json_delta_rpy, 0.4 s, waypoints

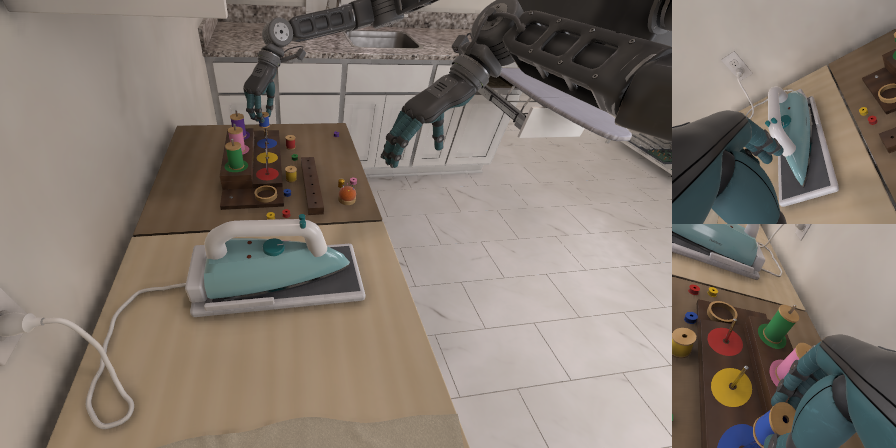R 553 -441 122, 0 1 -100, 82 58 1, 25, tips 14 26 124, 23 65 125, 7 67 125, -10 43 56. L 395 60 255, 0 0 -100, -100 0 0, 96, tips 15 12 123, 21 -106 124, 4 -106 125, -13 -107 122. Base. Camera 778 494 567, -34 -65 -68, -91 42 6

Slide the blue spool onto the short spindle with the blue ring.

{"right": {"position": {"x": 0.3, "y": -0.5, "z": -0.6}, "rotation": {"roll": -0.1, "pitch": -0.1, "yaw": -0.1}, "grip": 0.10, "thumb": {"thumb_x": 1.2, "thumb_y": 10.0, "thumb_z": -2.2}, "index": {"index_x": -0.5, "index_y": -4.3, "index_z": -1.1}, "middle": {"middle_x": -0.1, "middle_y": -4.8, "middle_z": -1.7}, "ring": {"ring_x": 0.0, "ring_y": -0.1, "ring_z": 0.2}}, "left": {"position": {"x": 0.0, "y": 0.1, "z": -0.1}}, "base": {"forward": 0.0, "left": -0.1, "turn_left": 0.0}}
